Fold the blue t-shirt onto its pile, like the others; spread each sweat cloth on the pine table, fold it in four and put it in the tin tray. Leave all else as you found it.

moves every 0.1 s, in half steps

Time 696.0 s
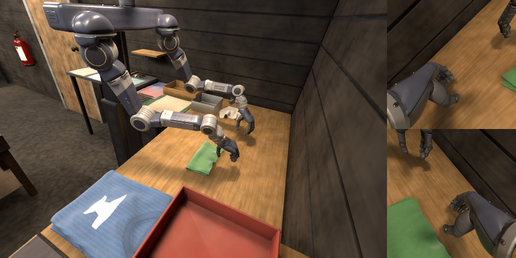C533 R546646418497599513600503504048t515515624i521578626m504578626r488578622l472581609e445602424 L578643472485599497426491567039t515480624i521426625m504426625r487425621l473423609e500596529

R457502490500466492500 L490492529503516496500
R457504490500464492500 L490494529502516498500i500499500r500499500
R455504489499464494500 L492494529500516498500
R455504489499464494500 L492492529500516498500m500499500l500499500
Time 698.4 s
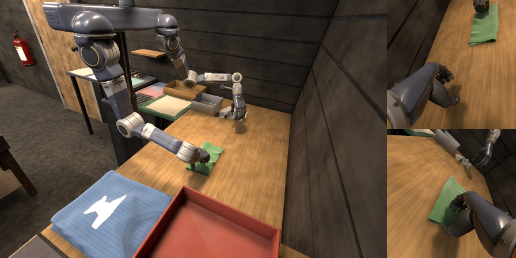C533 R510657409505599511544488589048t515515624i521578626m504578626r488578622l472581609e434606416 L571637505497600508477492597045t515483624i521423625m504423626r487423621l472421609e496593543

R499522496
R498514498
R498510500
R498506500
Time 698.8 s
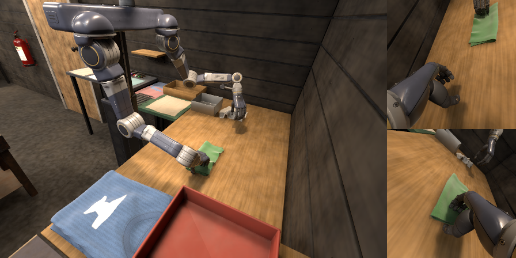C533 R510661409505599511544488589048t515515624i521578626m504578626r488578622l472581609e434606416 L571637505497600508477492597045t515483624i521423625m504423626r487423621l472421609e496593543

hold
Rt500502500i500499500m500499500r500496500l500497500
Rt500506499i500497499m500498499r500494500l500493500
R498502500t500511499i500494499m500497499
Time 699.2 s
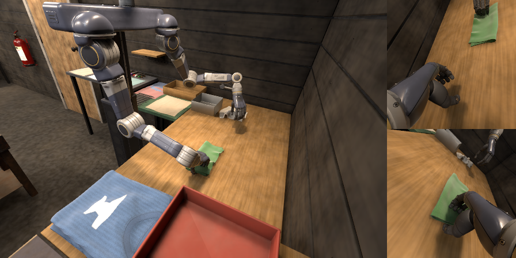C533 R511661409505599511545488589047t515515624i521578626m504578626r488576622l472579609e434606416 L571637505497600508477492597045t515483624i521423625m504423626r487423621l472421609e496593543

R498502502502500498500t501516498i500492499m500495499r500497500
R499502504t501518496i500490499m500494499r500498500l500498500
R499500504502500498500t501515496i500490498m500493499r500496500l500497500 L496496499
Rt501511497i499491498m500493499r500495500l500495500
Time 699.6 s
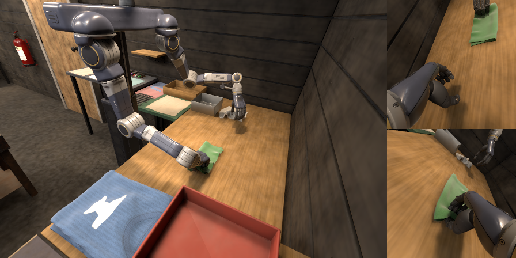C533 R511661410506599512544486589019t516535621i521568624m504571624r488571622l472573609e434606416 L571637505497600508477492597045t515483624i521423625m504423626r487423621l472421609e496593543

R498502502502500498500i499493499m500495500r500495500l500495500
R500502502t500505500i500495500m500496500r500496500l500495500
R500500502i500495500m500496500r500496500
R499500504502500498500t501506499i500494499m500496500r500496500l500496500
